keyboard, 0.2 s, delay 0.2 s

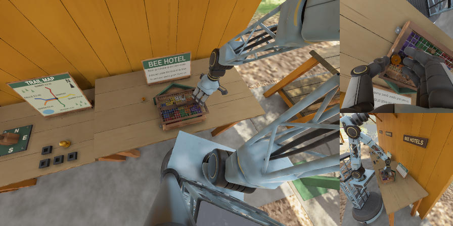R 207 612 388, -4 100 -4, -74 -5 -67, 35, tips 0 -30 176, 30 28 178, 0 29 178, -30 29 178. Base. Camera 760, 0 91 41, 100 0 0

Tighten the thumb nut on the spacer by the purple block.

> d1 f1 q15 x13 thumb 0 1 0 index 0 -3 0 middle 0 -3 0 ring 0 -4 0
